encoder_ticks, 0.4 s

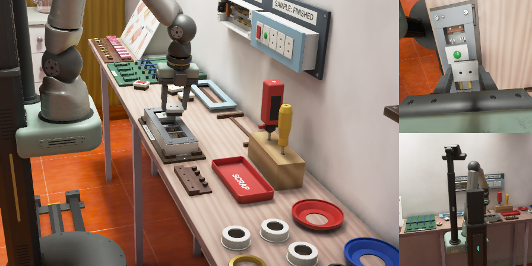R joints 37 9 1 128 3 49 -125, 326 -197 96, -6 9 -99, 100 -6 -6, 49. Torso joints 412. Base. Camera -59 -1523 619, 30 86 -40, 95 -32 3
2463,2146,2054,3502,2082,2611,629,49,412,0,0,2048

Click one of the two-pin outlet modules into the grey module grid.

2521,2199,2022,3456,2069,2614,513,37,412,0,0,2048
